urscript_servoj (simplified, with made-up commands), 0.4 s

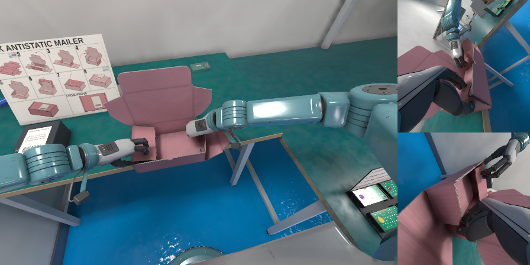R joints 77 42 -97 104 39 -35 -12, 537 -114 48, 58 -14 -81, 12 99 -9, 0, tips 15 41 123, 21 53 125, 4 53 124. L joints 87 53 -111 116 40 -16 22, 460 110 71, 27 -17 -95, -35 90 -26, 45, tips 16 -23 124, 21 -80 125, 5 -85 125. Torso joints 299. Base. Head -14 52. Camera 144 -19 547, 60 -15 -78, -25 -97 0
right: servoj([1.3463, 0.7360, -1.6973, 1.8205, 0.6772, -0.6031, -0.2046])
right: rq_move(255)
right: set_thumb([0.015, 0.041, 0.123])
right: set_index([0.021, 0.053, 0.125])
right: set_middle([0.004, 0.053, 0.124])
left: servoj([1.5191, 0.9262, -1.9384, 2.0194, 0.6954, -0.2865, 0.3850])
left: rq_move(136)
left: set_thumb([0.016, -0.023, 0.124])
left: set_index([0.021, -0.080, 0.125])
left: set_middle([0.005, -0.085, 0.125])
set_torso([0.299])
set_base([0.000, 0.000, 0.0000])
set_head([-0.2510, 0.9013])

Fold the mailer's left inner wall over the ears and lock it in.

right: servoj([1.3445, 0.7313, -1.7047, 1.8117, 0.6890, -0.6009, -0.2084])
right: set_thumb([0.025, 0.072, 0.106])
right: set_index([0.019, 0.030, 0.113])
right: set_middle([0.005, 0.047, 0.122])
left: servoj([1.8476, 0.7504, -2.3799, 1.8680, 0.8884, 0.1072, 0.2182])
left: rq_move(111)
left: set_thumb([0.014, -0.011, 0.125])
left: set_index([0.021, -0.080, 0.126])
left: set_middle([0.005, -0.079, 0.125])
set_base([0.000, 0.000, -0.0001])
